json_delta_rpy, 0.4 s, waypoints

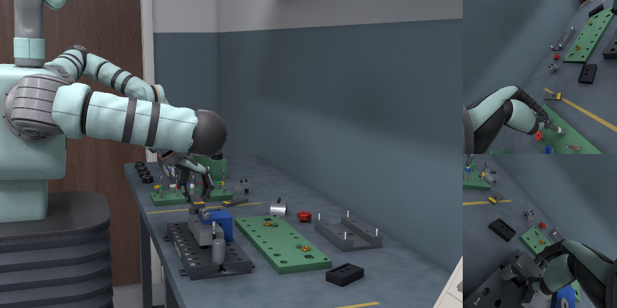R 387 19 108, 1 -1 -100, 100 1 1, 23, tips 13 22 104, 20 57 105, 5 57 105. L 424 328 154, 0 0 -100, -97 26 0, 0, tips 12 -34 103, 15 -43 105, 6 -37 57. Base. Camera 105 -1322 500, 27 94 -20, 96 -27 -1

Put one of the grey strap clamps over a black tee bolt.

{"right": {"position": {"x": -0.4, "y": 0.5, "z": -9.1}, "grip": 0.10, "thumb": {"thumb_x": 2.2, "thumb_y": 19.2, "thumb_z": -6.1}, "index": {"index_x": -1.6, "index_y": -11.0, "index_z": -3.0}, "middle": {"middle_x": 0.1, "middle_y": -8.8, "middle_z": -3.0}}, "left": {"position": {"x": 0.0, "y": -0.2, "z": 0.1}, "thumb": {"thumb_x": 0.0, "thumb_y": -3.1, "thumb_z": -0.2}, "index": {"index_x": 0.3, "index_y": 2.5, "index_z": -0.9}, "middle": {"middle_x": 0.0, "middle_y": 0.0, "middle_z": -0.1}}, "base": {"forward": 0.1, "left": 0.0, "turn_left": 0.0}}
